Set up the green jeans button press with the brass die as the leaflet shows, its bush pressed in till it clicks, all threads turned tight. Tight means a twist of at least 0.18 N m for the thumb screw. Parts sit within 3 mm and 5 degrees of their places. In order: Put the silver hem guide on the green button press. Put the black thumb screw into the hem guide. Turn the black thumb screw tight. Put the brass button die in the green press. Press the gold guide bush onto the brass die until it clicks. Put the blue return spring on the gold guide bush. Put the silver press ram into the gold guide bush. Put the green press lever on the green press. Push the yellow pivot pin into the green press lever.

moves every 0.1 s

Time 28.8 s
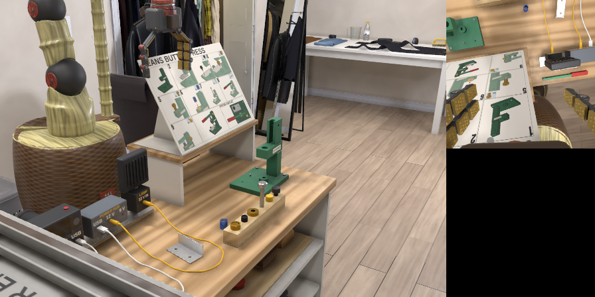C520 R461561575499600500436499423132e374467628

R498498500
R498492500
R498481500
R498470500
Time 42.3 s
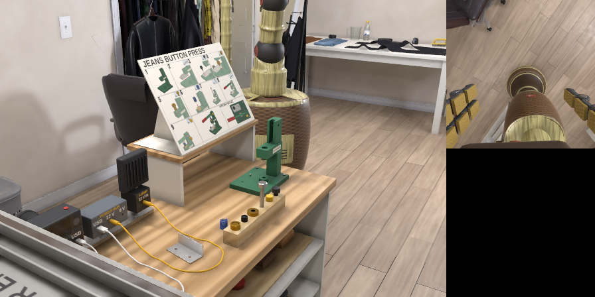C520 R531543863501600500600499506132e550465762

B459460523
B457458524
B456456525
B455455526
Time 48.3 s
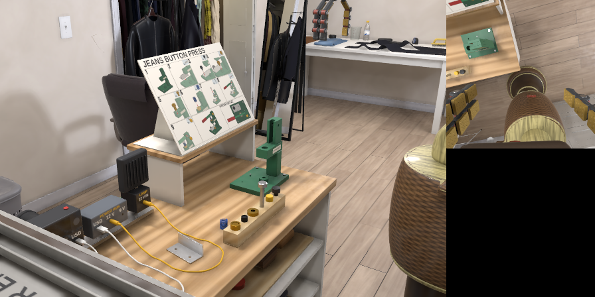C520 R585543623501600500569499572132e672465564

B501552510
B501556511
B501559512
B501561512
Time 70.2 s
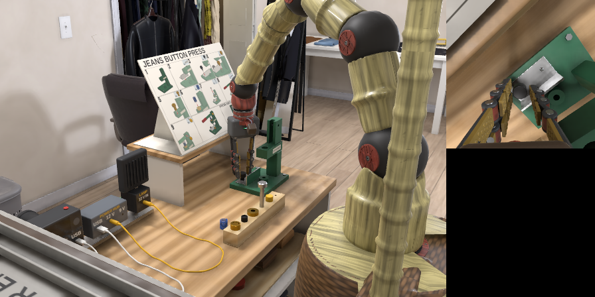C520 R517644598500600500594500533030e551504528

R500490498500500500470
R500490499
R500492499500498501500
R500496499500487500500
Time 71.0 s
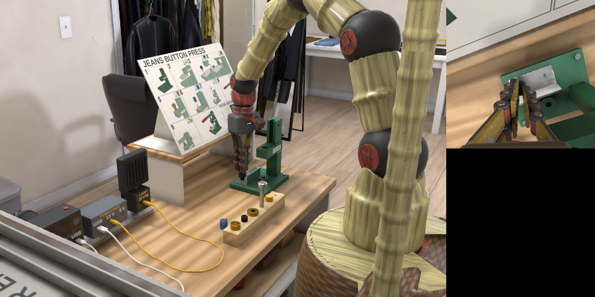C520 R517641598500600500574500568001e552502527

R500498498500469500500
R501499499500469500500
R501499499500471500500
R500500499500482500500
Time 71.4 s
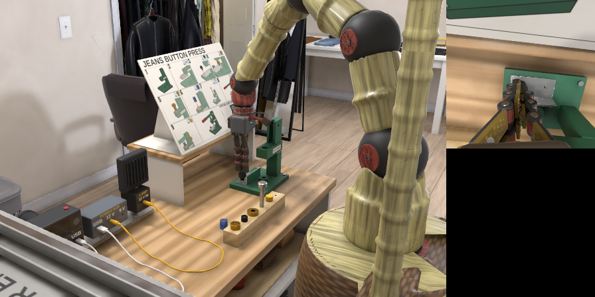C520 R517641598500600500536500593000e552502527

R500502499500493500500
R500505498
R500506499500504500500
R500503499500525500500
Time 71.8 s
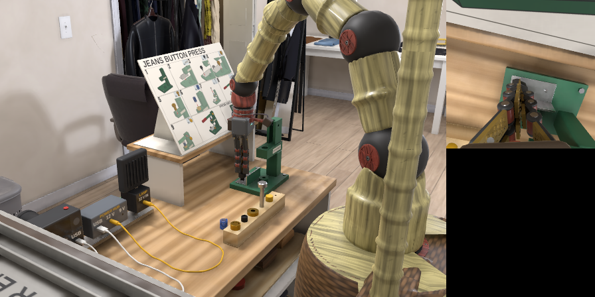C520 R517643598500600499532500595000e551503528

R500504499500548500500
R500504499500560500500
R500504499500562500500
R500504499500562500500
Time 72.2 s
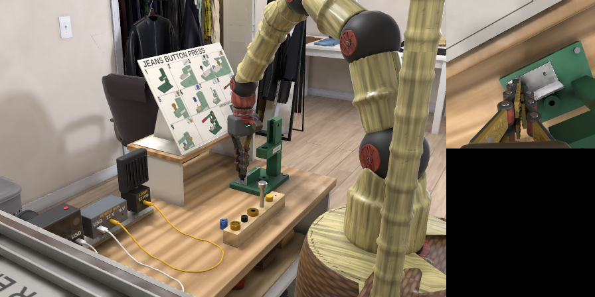C520 R517643598500600499589500545000e551503528

R500504499500562500500
R500504499500562500500
R500504499500562500500
R501504499500562500500
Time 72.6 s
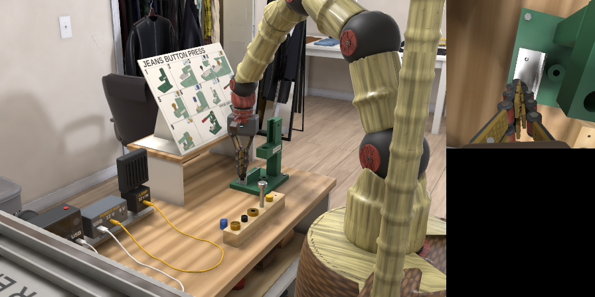C520 R517643598500600499591499459000e551503528

R501504499500562500500
R501504499500562500500
R501504499500562500500
R501504499500562500500
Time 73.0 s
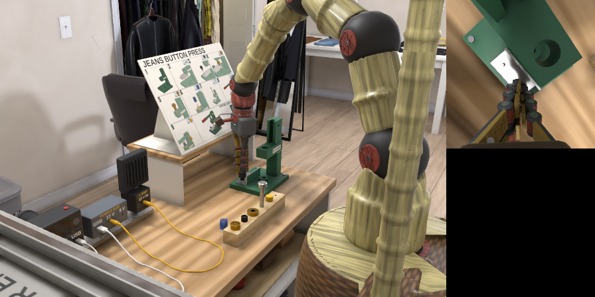C520 R517643598500600499525499403000e551503528

R501504499500562500500
R501504499500562500500
R501503499500557500500
R501500499500537500500
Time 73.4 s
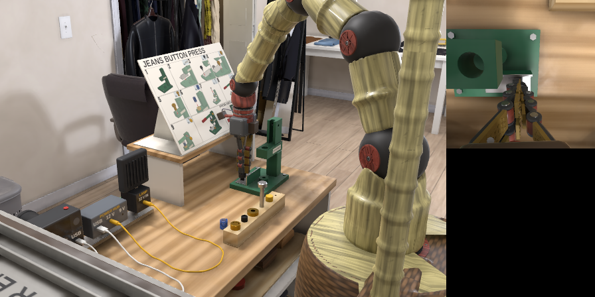C520 R517643598500600499442499419000e551503528

R501497499500511500500
R501496499501478500500
R501496498501453500500
R501497497501442500500
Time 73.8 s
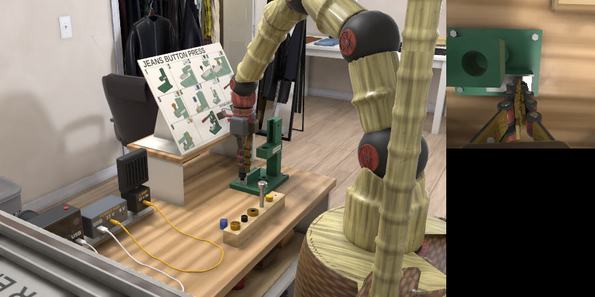C520 R517643598500600500461500408000e552503528

R500497498500439500500
R500498499500439500500
R500498499500439500500
R501499499500439500500
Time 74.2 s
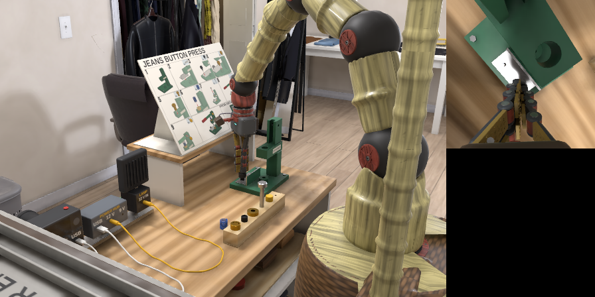C520 R517642598500600500547500412000e551503527

R500498499500439501500
R500498499500439501500
R500498499501439500500
R501498498501439500500
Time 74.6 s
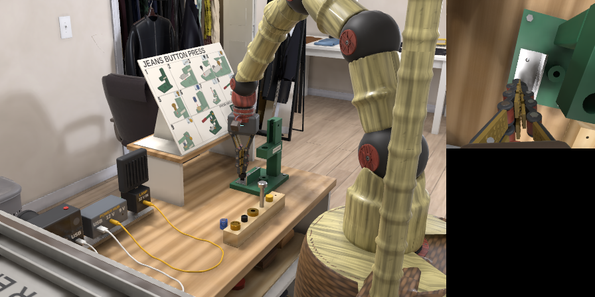C520 R517642598500600500598500482000e552503527

R500498498500439500500
R500498499500440500500
R500499499500440500500
R501498499501439500500
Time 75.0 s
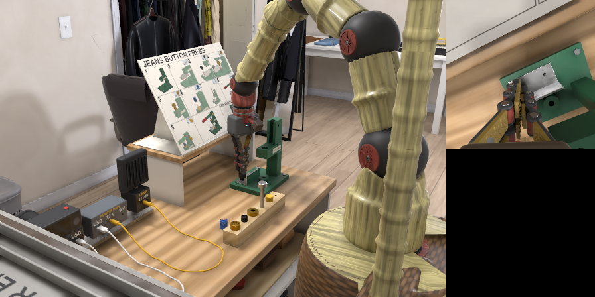C520 R517642598500600499576500565000e551503528

R501499499501443500500
R500501498500464500500
R500505498500490500500
R500504499500522500500
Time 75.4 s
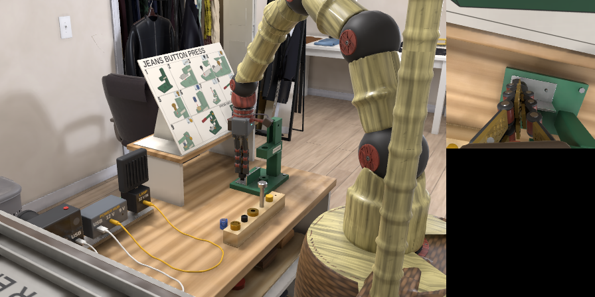C520 R517643598500600500532500595000e551503528

R500504499500548500500
R500504499500560500500
R500504499500562500500
R500504499500562500500
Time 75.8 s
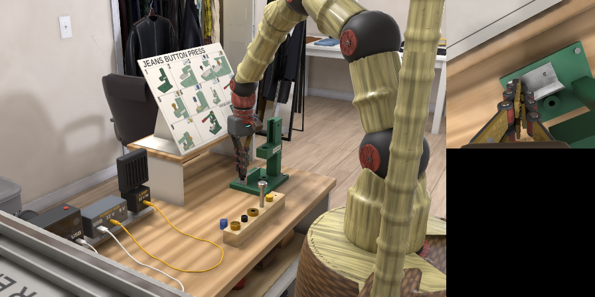C520 R517643598500600500589500546000e551503528

R500504499500562500500
R500504499500562500500
R501504499500562500500
R501504499500563500500
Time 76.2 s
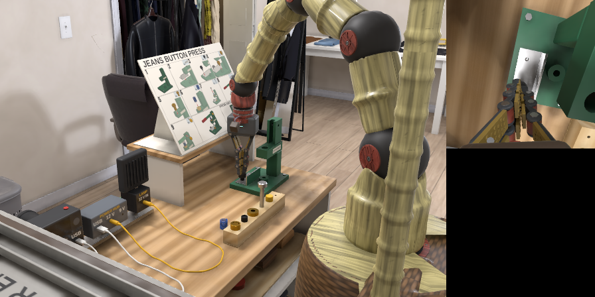C520 R517643598500600500591499460000e551503528

R501504499500563500500
R501504499500562500500
R501504499500562500500
R501504499500562500500
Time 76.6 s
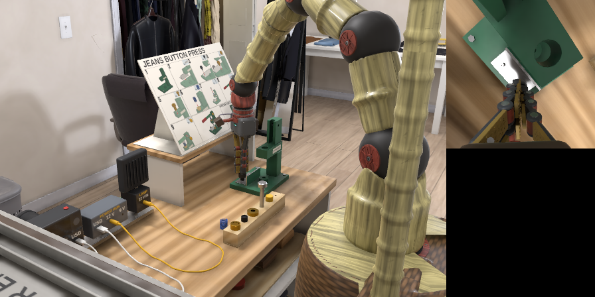C520 R517643598500600499525499403000e551503528

R501504499500562500500
R501504499500562500500
R501504499500559500500
R501504499500538500500
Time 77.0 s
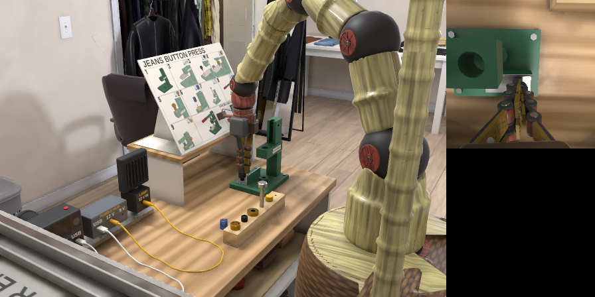C520 R517643598500600500442500418000e551503528

R501504499500515500500
hold
hold
R501500499
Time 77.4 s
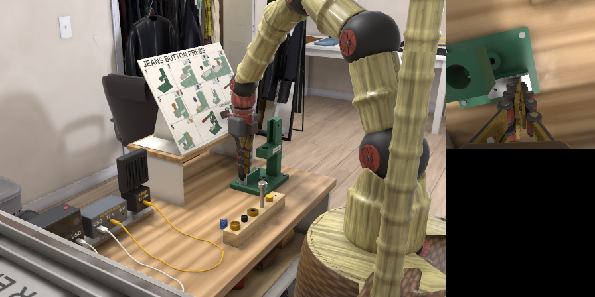C520 R517643598500600500432500426000e551504528

R501497499500497500500
R501496499500476500500
R501496498501453500500
R501497497501441501500
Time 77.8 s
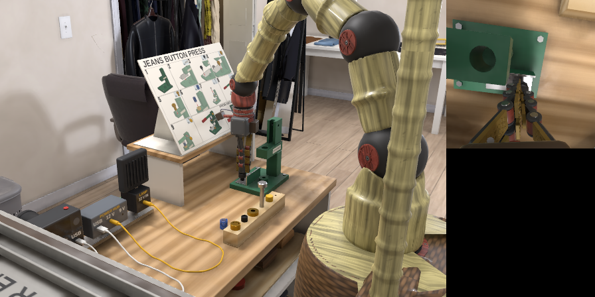C520 R517643598500600500472500404000e551503528

R500497497500439501500
R500498499500439500500
R500499500501439500500
R500499499501439500500
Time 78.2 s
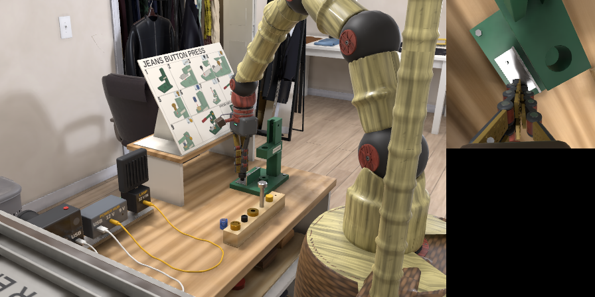C520 R517643598500600500557500418000e551503528

R501498498500439500500
R501497498500439500500
R500498499500439500500
R500498499500439500500
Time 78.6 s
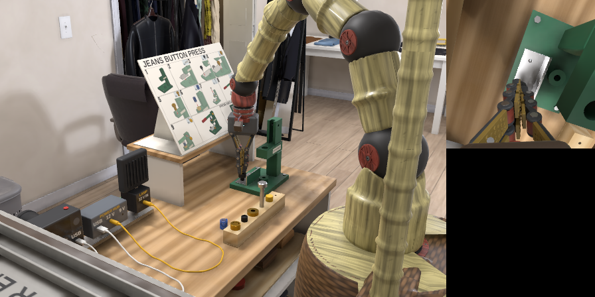C520 R517643598500600500600500494000e551503527

R500499499500439500500
R500498499501439500500
R501499498501443500500
R501501498500464500500
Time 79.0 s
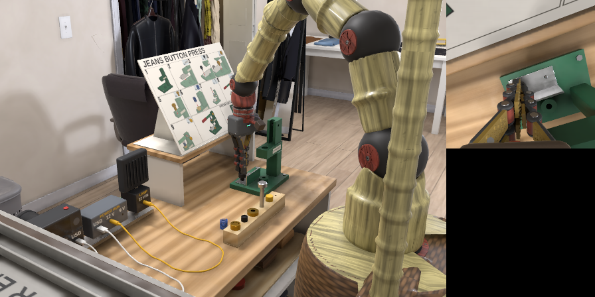C520 R517643598500600500576500564000e551503527

R501505499500491500500
R500504499500523500500
R500504499500547500500
R500504499500559500500
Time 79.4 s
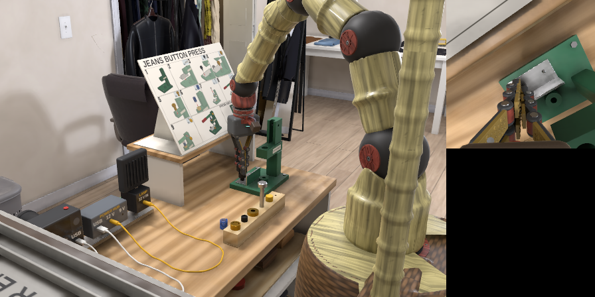C520 R517643598500600500593500536000e551503528

R500504499500562500500
R500504500500563500500
R500504500500563500500
R500504500500562500500
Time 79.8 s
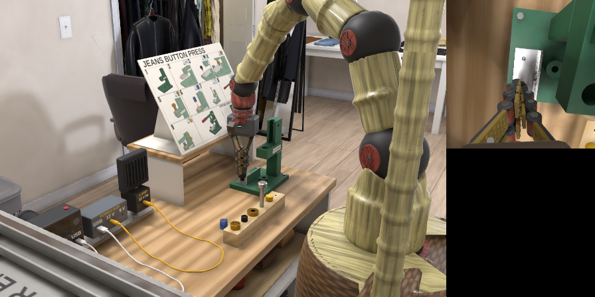C520 R517643598500600499586499450000e551504528

R501504500500562500500
R501504500500563500500
R501504500500563500500
R501504499501562500500
